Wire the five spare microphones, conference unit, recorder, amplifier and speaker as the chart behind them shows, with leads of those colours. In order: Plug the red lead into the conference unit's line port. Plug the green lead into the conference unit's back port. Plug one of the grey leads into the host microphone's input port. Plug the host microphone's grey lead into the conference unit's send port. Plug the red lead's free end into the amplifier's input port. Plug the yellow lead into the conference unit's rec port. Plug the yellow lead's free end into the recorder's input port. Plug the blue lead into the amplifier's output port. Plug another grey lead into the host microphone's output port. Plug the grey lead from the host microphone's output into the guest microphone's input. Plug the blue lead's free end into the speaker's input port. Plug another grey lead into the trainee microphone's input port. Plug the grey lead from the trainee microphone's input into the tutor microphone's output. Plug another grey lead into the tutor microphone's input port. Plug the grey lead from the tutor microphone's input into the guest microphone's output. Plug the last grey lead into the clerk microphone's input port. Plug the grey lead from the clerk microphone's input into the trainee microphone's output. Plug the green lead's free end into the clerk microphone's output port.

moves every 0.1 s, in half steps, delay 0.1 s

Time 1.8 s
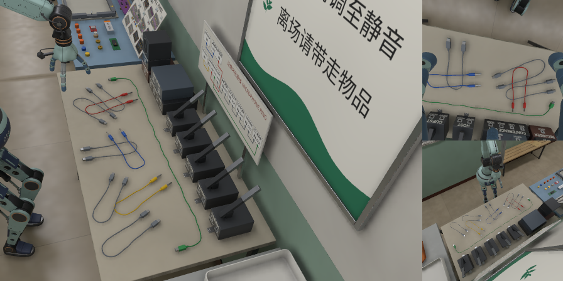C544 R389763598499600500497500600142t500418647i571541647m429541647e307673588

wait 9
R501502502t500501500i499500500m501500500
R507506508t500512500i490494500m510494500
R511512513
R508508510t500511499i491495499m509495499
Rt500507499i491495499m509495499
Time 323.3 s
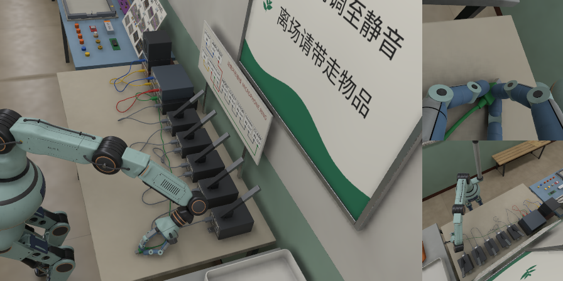C544 R480839455429554455430458559008t500487645i505504641m488511646e447768499

Ri493496496
hold
R502496500500498500500
R502488500500492500500m514484489
R502472500500482500500t500509496i496498498m511485491
R502460500500474500500t500507497i499500500m508487493
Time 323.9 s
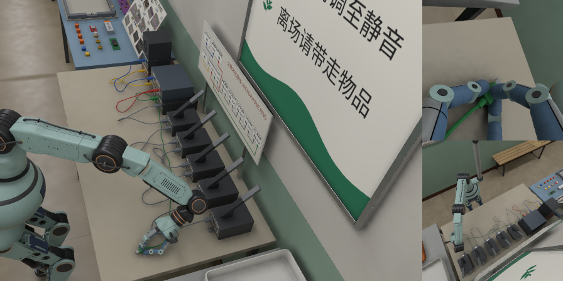C544 R480837455431554452428458556007t500486645i504503641m488510646e447761501

R504460500502466500500t500508496m509487492
R506466498500458500500t500510495i497500498m511486491
R508476500500454500500t500512494i495498497m513485490
R510482500500452500500m514484489
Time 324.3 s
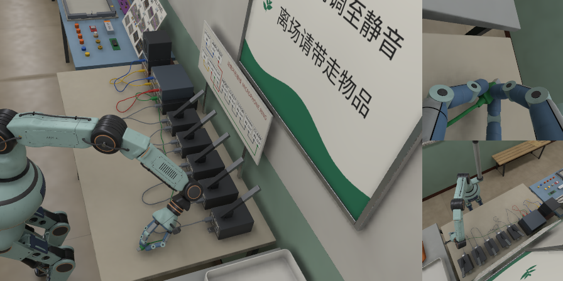C544 R481829454447554435416458534007t500486646i504503640m488510646e445742507

R512486500500446500500t500511494i497499498m512485490
R514488498500442500500t500512493i495498497m514484489
R514492500500440498500
R516492500500438498500t500512494i496498498
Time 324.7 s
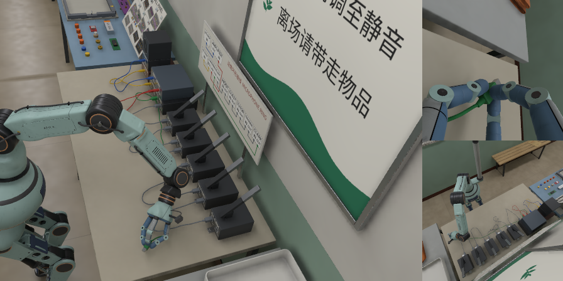C544 R485826453478555419409458497007t500486645i503503640m487509646e439727512

R518494502500436500500m514483489
R520496504500434500500
R524496504500436500500
R526496506500440500500
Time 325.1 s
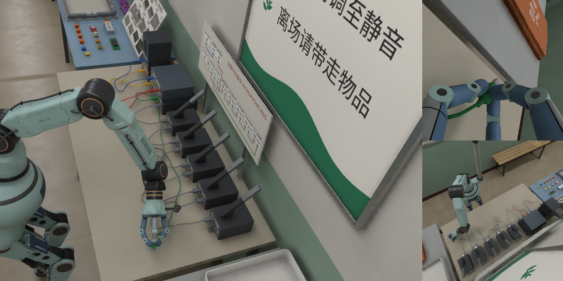C544 R490825453518555418421458454007t500485645i503502640m487509646e433716512

R526498506500444500500
R526498506500446500500
R526498506502448498500
R526498506502450498500
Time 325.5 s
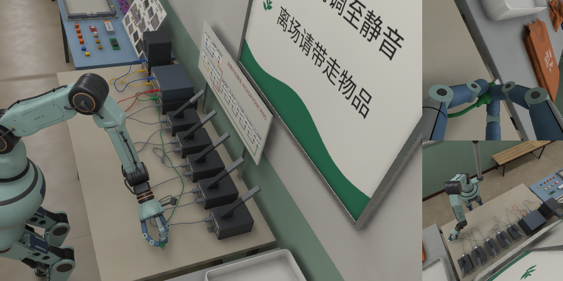C544 R497825455550555433447458426007t500485645i503502640m487509646e430711507

R526500504500452500500
R526500504500454500500t499513493i497499498m513483488
R526498504500454498500
R528498506500452498500
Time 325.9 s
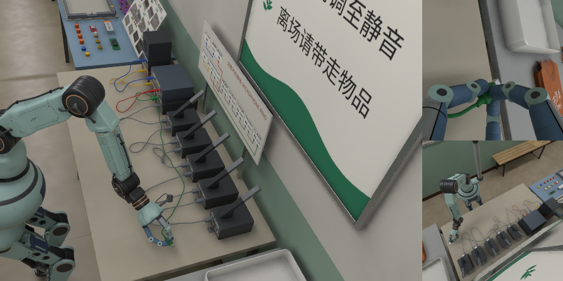C544 R503825458569556455476459412007t500485645i503502640m487508646e428710500

R532500506500452500500i498499499
R536502508502452500500
R540502510502452498500
R544502514500452498500
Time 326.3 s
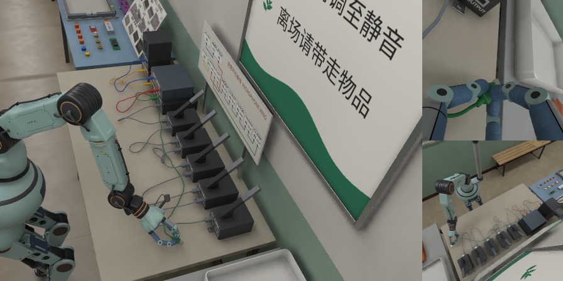C544 R510826461580557482508460409007t500485645i503502640m487508645e428712492

R546504516500450500500
R546504516500448500500t499513493i499499499m514482488
R546506516502448500500
R550508518502450500500
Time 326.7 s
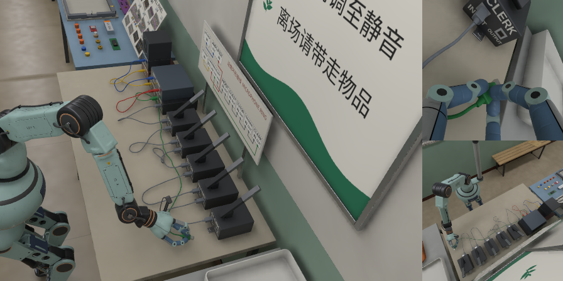C544 R519827466581558513541460418007t500485645i503502640m487508645e430720484

R558514524500458500500
R560518530500470498500t499513493i499500500
R546514526502482498500
R530510516
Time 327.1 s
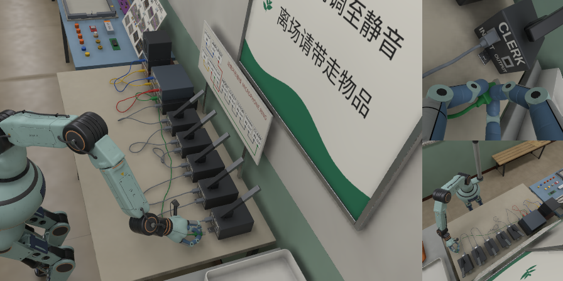C544 R530831472574558535562461432007t500485645i503502640m487508645e435731482

R514504508500498498500t499511495i502501502m511485491
Rt499509496i505502503m509487493
Rt499509496m510487493
Rt499508496i501500500m509490494
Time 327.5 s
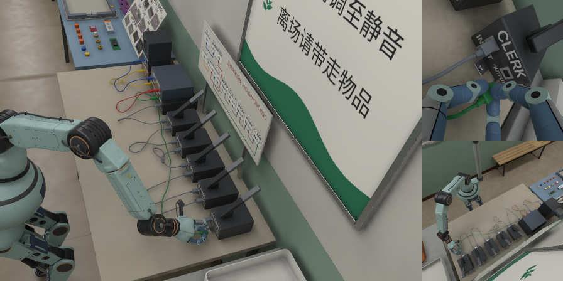C544 R533832473574557536563461433009t500485646i506504642m487508645e436733482

R502500500500498500500t500506497i501500500m507492496
R514496502502490498500
R524492506504484496500
R522496504
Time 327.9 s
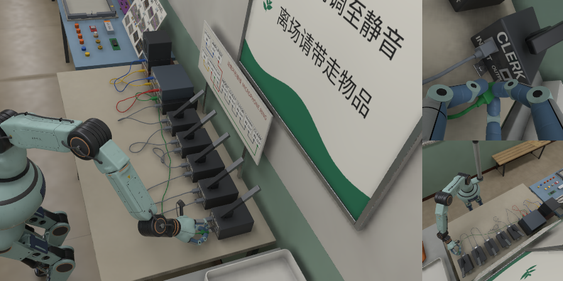C544 R535831474573556540566461436010t500485646i507504642m487509646e436736481

R514502502
R512504502
R512506502
R512504502
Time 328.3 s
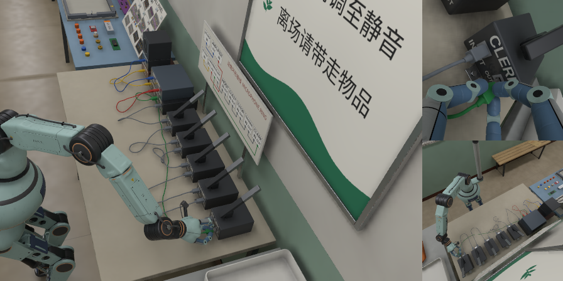C544 R539832475572555543567461437010t500485646i508504642m487509646e437739481

R510498504
hold
R504498504t500508496i498499499m508490494
Rt499509496i496498498m510489493
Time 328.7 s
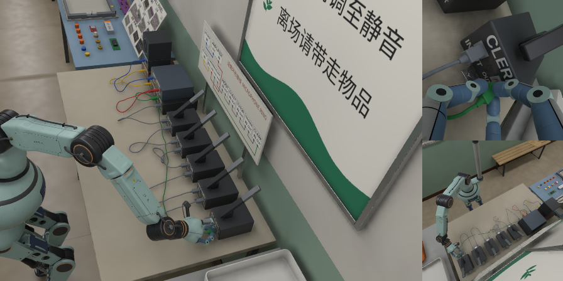C544 R540832475572555543567461437011t500485646i508504642m487509646e438740481

R504500502t499511495i495497497m511488492
Rt499514493i492496494m515485489
R506500504t499522488i485492488m523481481
R510500506t499524486i484491487m526479478
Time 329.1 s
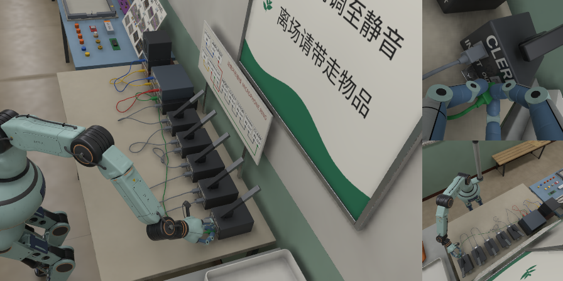C544 R540831475572555543567461437007t500485645i504502640m487508645e438740481

R516502508t499523486
R518504508t499523486m527479477
R518502510i486492489
R520504510
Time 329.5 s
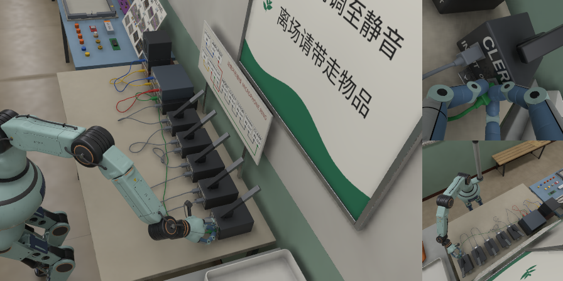C544 R542831475572555542567461437005t500486645i502501638m486507645e438741481

Rt499523486i488493491
Ri486492489m529484478
hold
hold
R500500504500498500500t500512494i493496495m516491491
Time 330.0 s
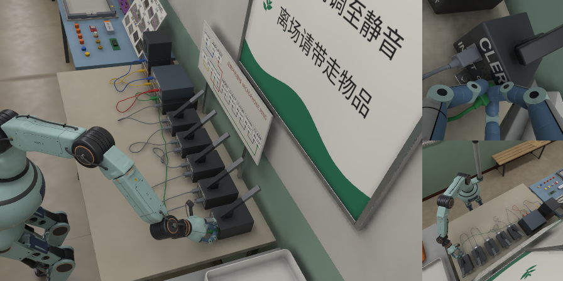C544 R543831476572555542567461437005t500486645i501500638m486507645e438742482

R490496500t500499500i500499500m500499500
R480488494t500497500i502500500m498500500
R466474488t500495500i504502500m497501499
R448452480t500489500i514508504m492504499
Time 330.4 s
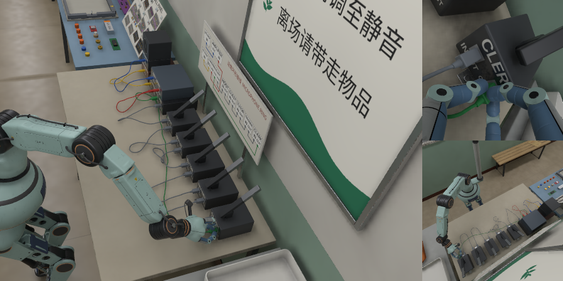C544 R540830475571555543568461438009t500483646i502500638m484510646e437737481

R434438474t500480501i525515507m482510500
R428432470i525515507m484509501
R430432472i519511505
R434436474t500496500i510506502
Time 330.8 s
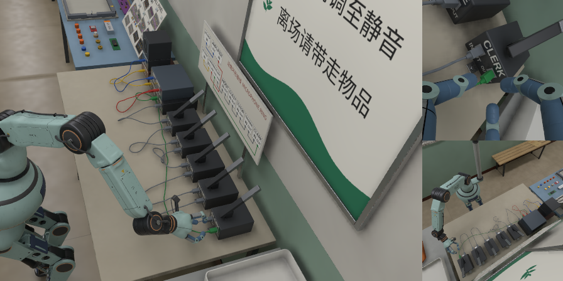C544 R527818470572555543567460437045t500466646i522512644m471516646e430724480

R440442478i505503501
R456458484t500499500
R474474490
R490488494i501501500
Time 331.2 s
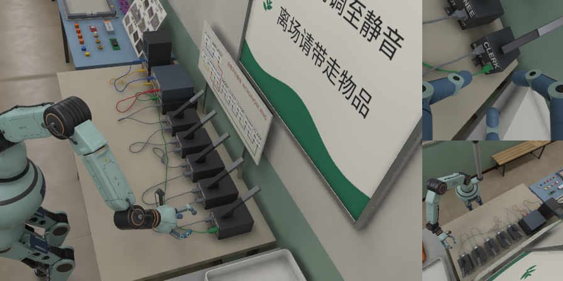C544 R514805466572555543567460437059t500462646i532518646m467519646e421710480

hold
hold
hold
hold
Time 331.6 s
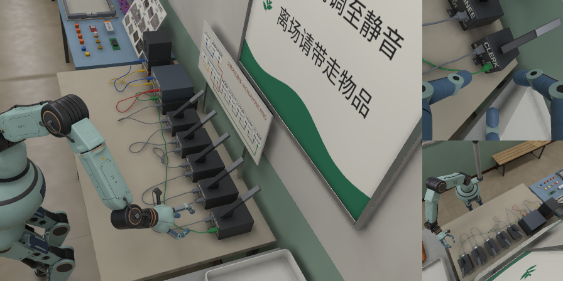C544 R514804465572555543568461438059t500462646i533519646m467519646e420710480

hold
hold
hold
hold
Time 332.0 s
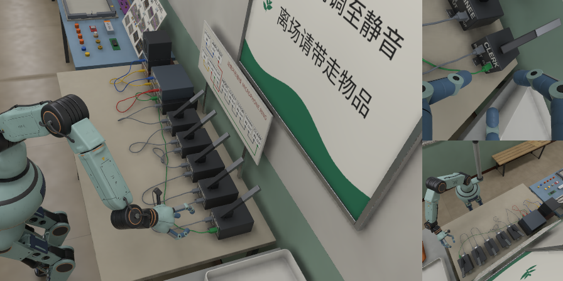C544 R514804465571555543568461438060t500462646i533519646m467519646e420710480

hold
hold
hold
hold
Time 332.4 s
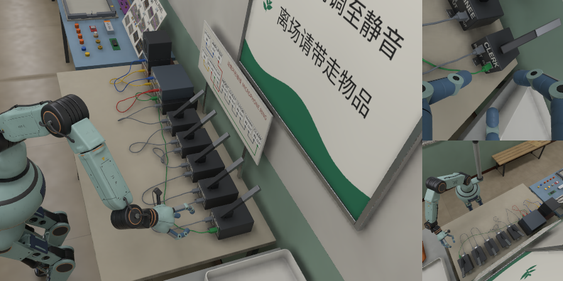C544 R514804465571555543568461438060t500462646i533519646m467519646e420710480

done
